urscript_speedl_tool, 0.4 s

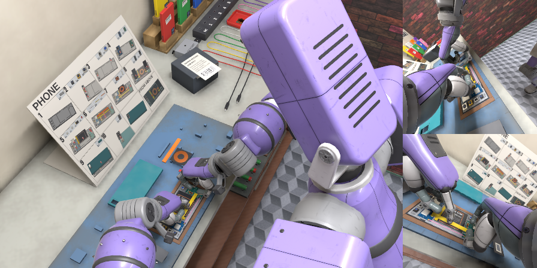R -18 1028 628, -3 100 -8, -85 1 52, 7, tips 17 31 107, 18 63 108, 6 43 73, -10 40 65. L -82 1026 530, -1 100 -2, -47 -2 -88, 0, tips 33 -78 94, 29 -111 121, 5 -40 64, -10 -38 59. Base. Camera 1057, 0 78 63, 100 0 0

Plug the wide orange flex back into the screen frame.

speedl(in_tool([-0.123, 0.130, -0.044, -0.03, -0.08, 0.00]), a=5) # right
rq_move(238) # right
set_thumb([0.000, 0.000, 0.000]) # right
set_index([0.000, 0.000, 0.000]) # right
set_middle([0.000, 0.000, 0.000]) # right
set_ring([0.000, 0.000, 0.000]) # right
speedl(in_tool([0.000, 0.000, 0.000, 0.00, 0.00, 0.00]), a=5) # left
rq_move(255) # left
set_thumb([0.000, 0.000, 0.000]) # left
set_index([-0.002, 0.002, 0.002]) # left
set_middle([0.000, 0.000, 0.000]) # left
set_ring([0.000, 0.000, 0.000]) # left
set_base([0.000, 0.000, 0.000])
